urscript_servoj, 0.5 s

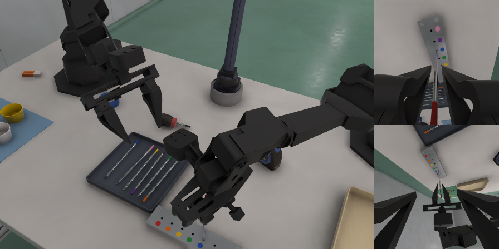R joints 44 12 88 20 39 -27, 430 -58 209, 34 61 -72, -87 50 2, 66. L joints 37 54 27 12 98 -79, 499 90 106, -10 -18 -98, 88 -47 -1, 18. Camera 841 185 637, -70 -26 -66, -35 94 0
servoj([0.7621, 0.2147, 1.5328, 0.3407, 0.6765, -0.4689]) # right
rq_move(0) # right
servoj([0.6407, 0.9435, 0.4625, 0.2112, 1.7070, -1.3852]) # left
rq_move(187) # left

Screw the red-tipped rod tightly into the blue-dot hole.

rq_move(1) # right
servoj([0.6640, 0.7717, 0.8218, 0.1220, 1.4075, -0.5615]) # left
rq_move(185) # left
